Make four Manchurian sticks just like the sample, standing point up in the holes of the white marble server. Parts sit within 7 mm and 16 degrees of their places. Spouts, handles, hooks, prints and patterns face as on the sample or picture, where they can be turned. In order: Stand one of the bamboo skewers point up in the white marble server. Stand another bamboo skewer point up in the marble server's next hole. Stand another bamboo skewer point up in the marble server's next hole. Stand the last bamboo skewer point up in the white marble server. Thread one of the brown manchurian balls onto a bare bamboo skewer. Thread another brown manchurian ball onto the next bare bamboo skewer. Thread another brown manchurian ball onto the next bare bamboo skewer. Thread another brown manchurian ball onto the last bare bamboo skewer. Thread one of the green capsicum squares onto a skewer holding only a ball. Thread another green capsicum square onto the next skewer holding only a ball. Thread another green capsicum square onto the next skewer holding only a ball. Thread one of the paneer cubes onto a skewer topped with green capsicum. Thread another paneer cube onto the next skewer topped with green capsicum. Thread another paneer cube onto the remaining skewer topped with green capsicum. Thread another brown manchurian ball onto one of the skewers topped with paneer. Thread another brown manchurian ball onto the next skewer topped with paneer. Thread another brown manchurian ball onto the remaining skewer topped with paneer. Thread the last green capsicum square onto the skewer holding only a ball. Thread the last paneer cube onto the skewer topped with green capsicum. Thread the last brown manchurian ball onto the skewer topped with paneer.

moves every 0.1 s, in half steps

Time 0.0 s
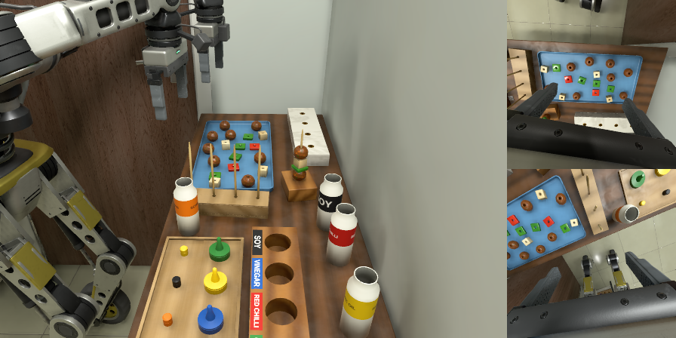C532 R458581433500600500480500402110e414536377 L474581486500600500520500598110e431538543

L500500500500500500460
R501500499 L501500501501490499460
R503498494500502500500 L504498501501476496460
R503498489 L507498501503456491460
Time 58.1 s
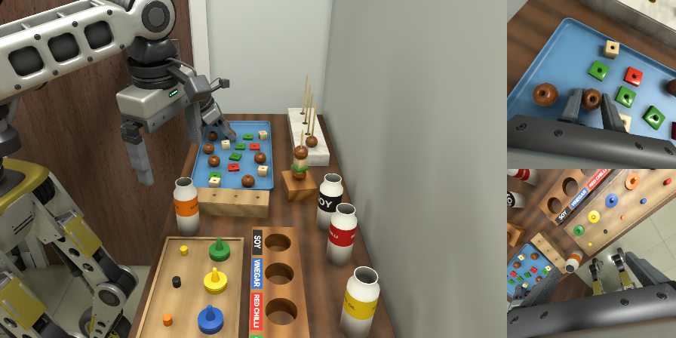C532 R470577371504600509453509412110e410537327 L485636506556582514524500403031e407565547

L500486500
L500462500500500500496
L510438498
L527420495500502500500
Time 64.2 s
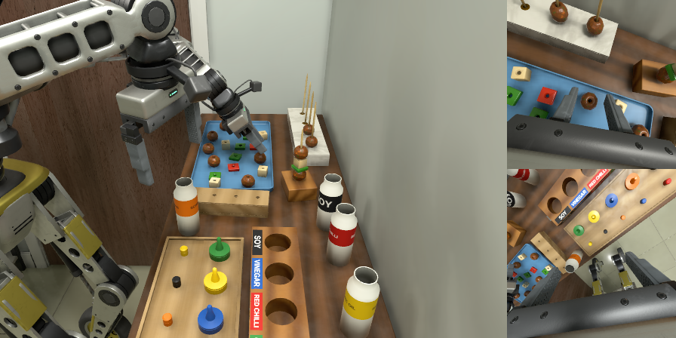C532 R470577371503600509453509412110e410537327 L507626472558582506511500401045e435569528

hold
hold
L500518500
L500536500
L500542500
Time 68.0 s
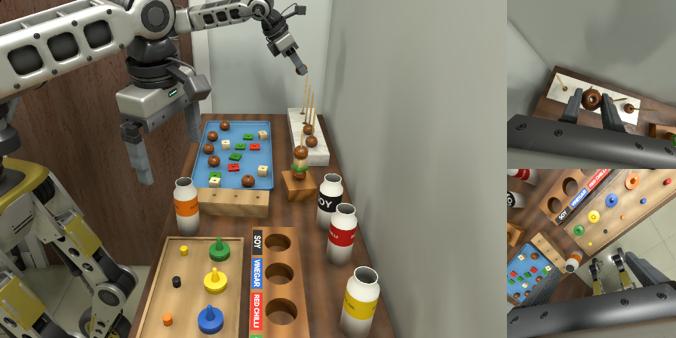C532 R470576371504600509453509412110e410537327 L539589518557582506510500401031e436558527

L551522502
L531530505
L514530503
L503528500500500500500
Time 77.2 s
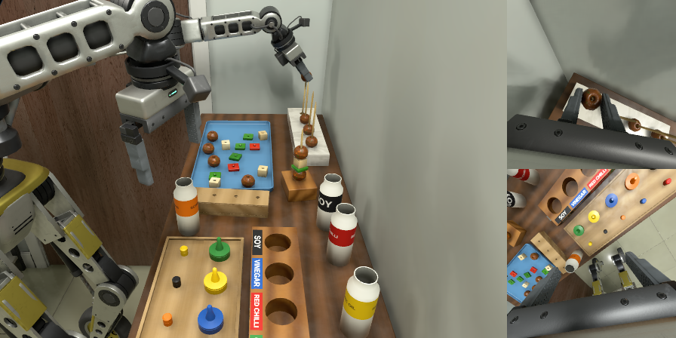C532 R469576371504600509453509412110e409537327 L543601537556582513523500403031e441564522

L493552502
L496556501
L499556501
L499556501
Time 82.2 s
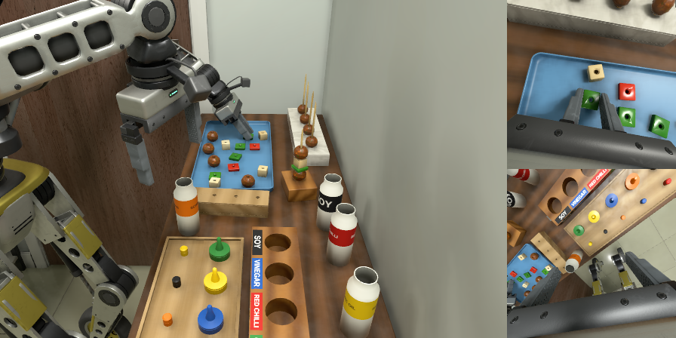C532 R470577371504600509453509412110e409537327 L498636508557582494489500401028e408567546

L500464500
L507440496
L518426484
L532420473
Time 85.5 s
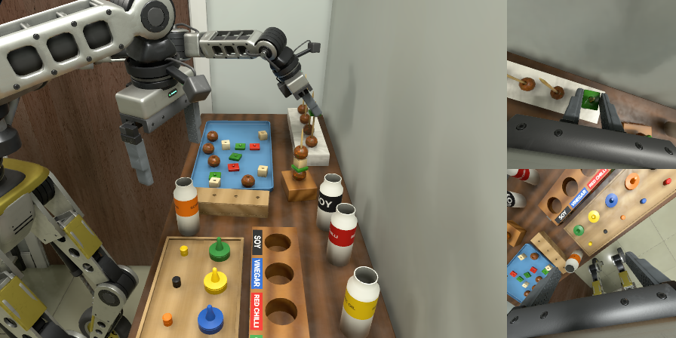C532 R469576371504600509453509412110e409537327 L543605480558581506510500401028e448568510

L499556501
L499556501
L499556501
L499556501e499514499
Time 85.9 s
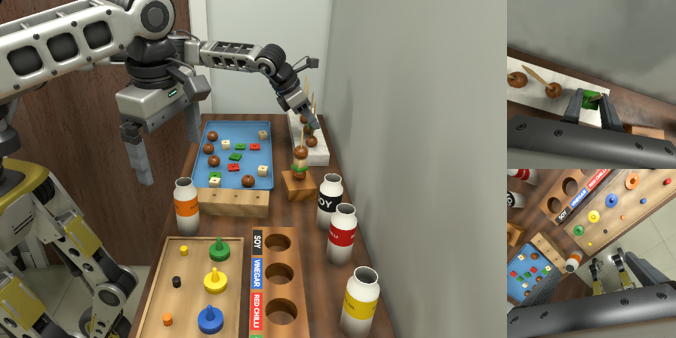C532 R469576371504600509453509412110e409537327 L543615480558581505510499401028e447572510

L499554501
L500536503
hold
hold
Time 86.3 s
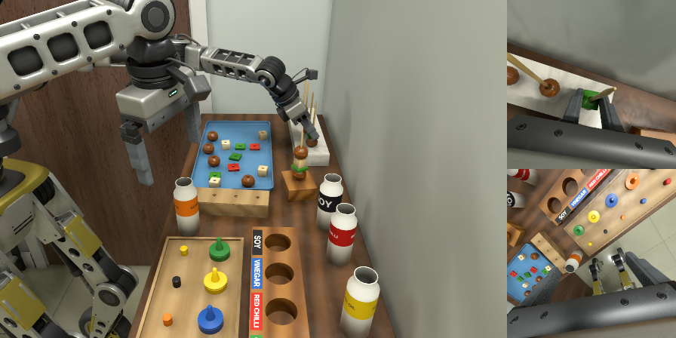C532 R469576371504600509453509412110e409537327 L543621480558582506510500401028e447574510

hold
L499504501500500503513
L496500501
L482496499
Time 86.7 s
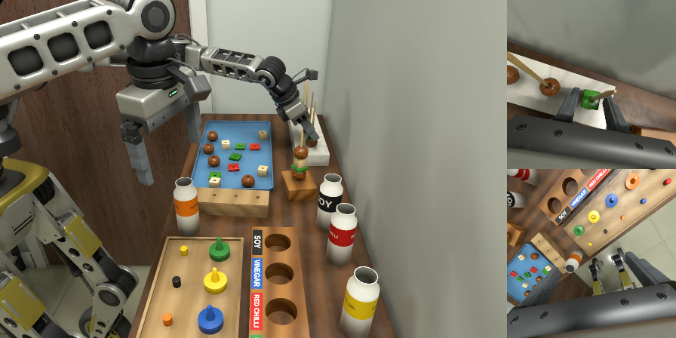C532 R470577371504600509453509412110e409537327 L542621480557582506510500401041e447574510

L462492496
L438496501500502503500
L421502510500506508500
L411508520499508513500
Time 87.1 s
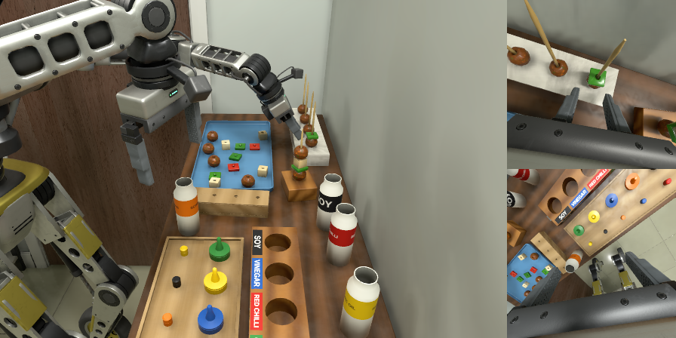C532 R470577371503600509453509412110e409537327 L530620481555583505508500400041e441573520

L408514525499510513500
L407516527499510513500
L406516528500510514500
L406518528500510514500
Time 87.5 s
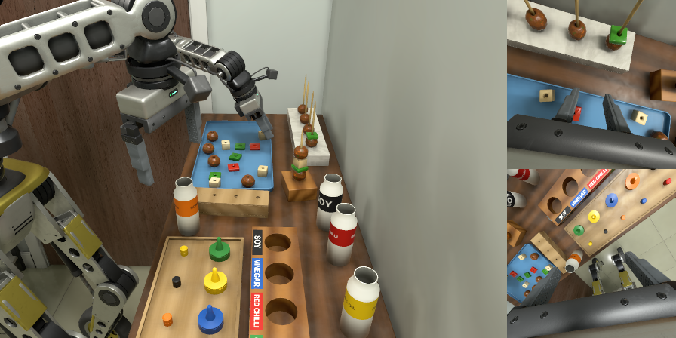C532 R470577371503600509453509412110e409537327 L510623487547588501501500400041e429572533

L410518527499510513500
L421514524499508513500
L437510519500508511500
L465506510
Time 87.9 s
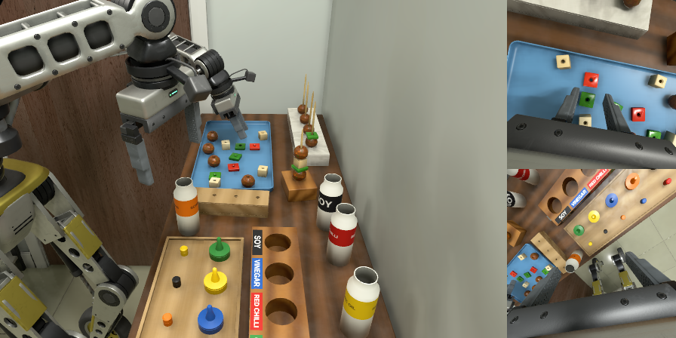C532 R470577371503600509453509412110e409537327 L493626492540592498494500400041e418569541

hold
L500502500
hold
L500504500
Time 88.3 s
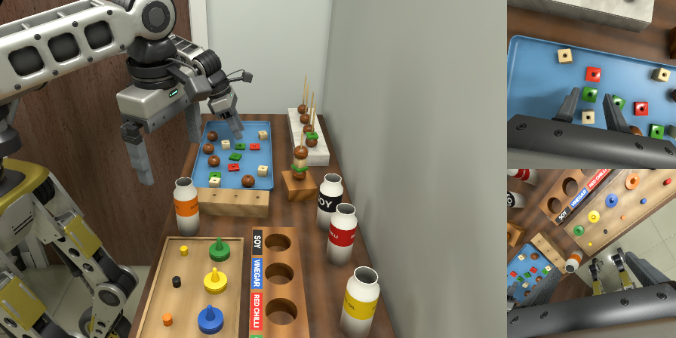C532 R470577371503600509453509412110e409537327 L491627492539592497494500400041e417568542

L500518500
L500536503
L501540501
L500532500
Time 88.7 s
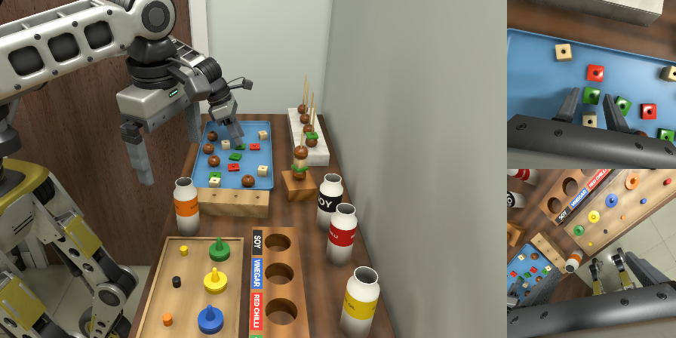C532 R470577371504600509453509412110e409537327 L491633492539592497494500400041e417570542

L500524500
L500518500
hold
hold
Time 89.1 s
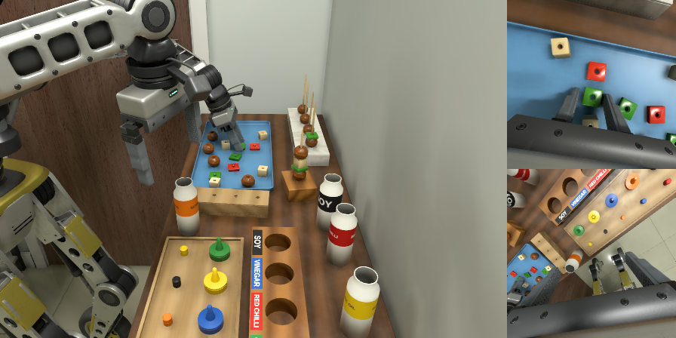C532 R470577371504600509453509412110e409537327 L491637492539592497494500400041e418571541

hold
L500500500500500500484
hold
hold
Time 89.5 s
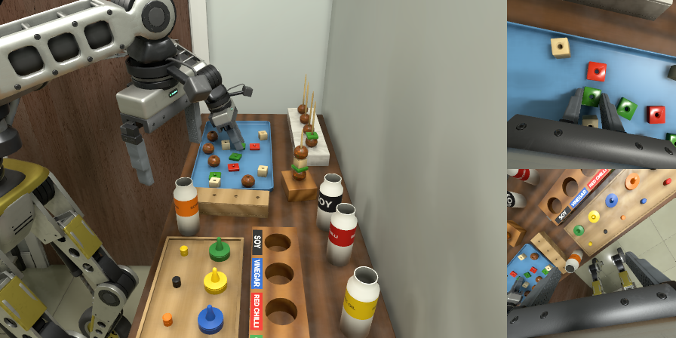C532 R470577371504600509453509412110e409537327 L491637492539592497494500400028e418571541

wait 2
L500500500500500500496
L500488500
L500466500
L507444501500498500500
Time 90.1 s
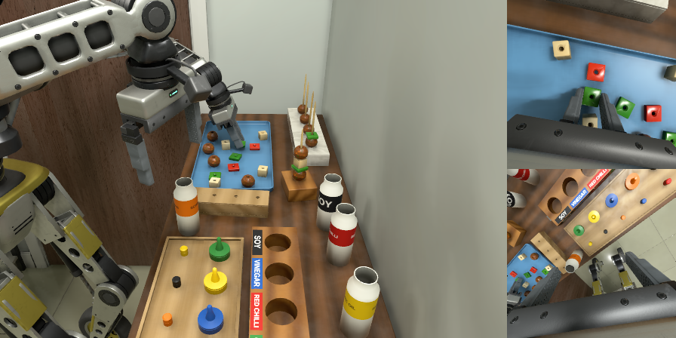C532 R470577371503600509453509412110e409537327 L491633492539592497494500400028e417570542

L520426503500496500500e507484498
L537420505500494500500e521482490
L552424506500492500500
L562430508500492500500
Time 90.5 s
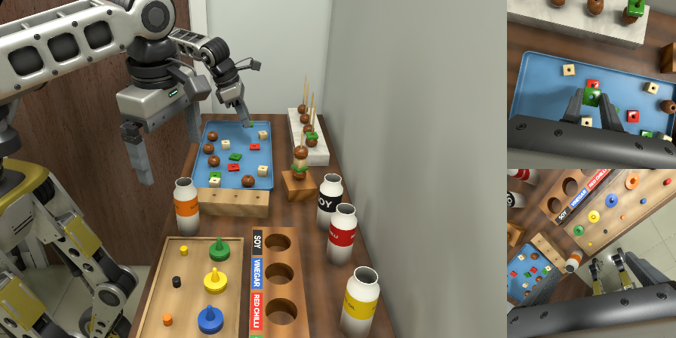C532 R470577371504600509453509412110e409537327 L499617493539592499498500400028e421567540

L568434510500492500500
L572438512500492500500
L575440512500492500500
L575440512501492499500
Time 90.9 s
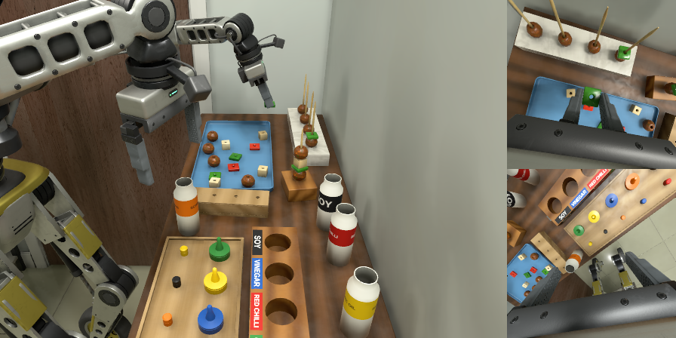C532 R470577371504600509453509412110e409537327 L514603496538592501504499400028e432565531

L572440512501492499500
L567444509501492499500
L557454508501494499500
L538470506501496499500
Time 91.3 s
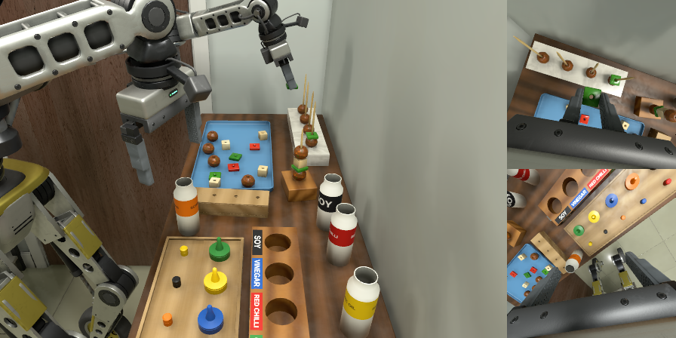C532 R470577371504600509453509412110e409537327 L529591498538592503509500400028e442561519

L517486505
hold
L500500500
hold
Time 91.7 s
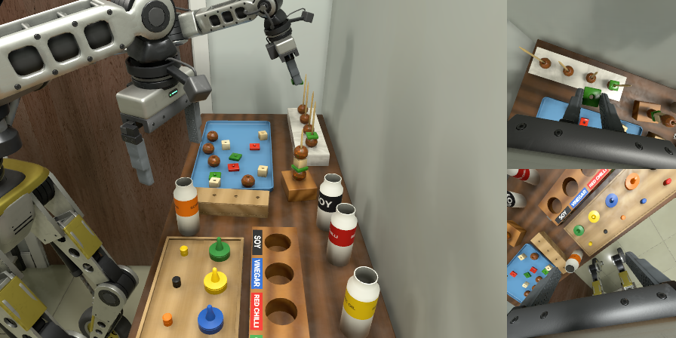C532 R470576371504600509453509412110e409537327 L531589498539592504510500401028e444559517

hold
L533500501
L561502501
L557516499
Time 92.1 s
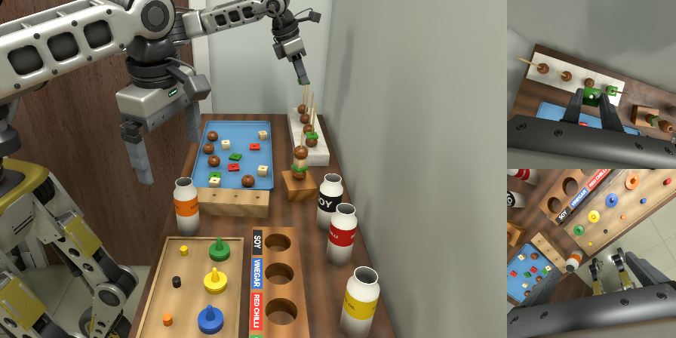C532 R470576371504600509453509412110e409537327 L537590498538592503510500401028e448558510

L540528499
L520530503
L507528501
L501526501
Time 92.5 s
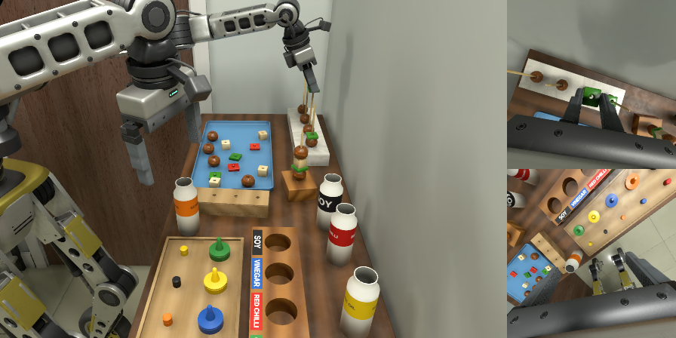C532 R470577371504600509453509412110e409537327 L542596498539592504510500401028e451559503

L499526501
L496530501
L494542503
L496548504
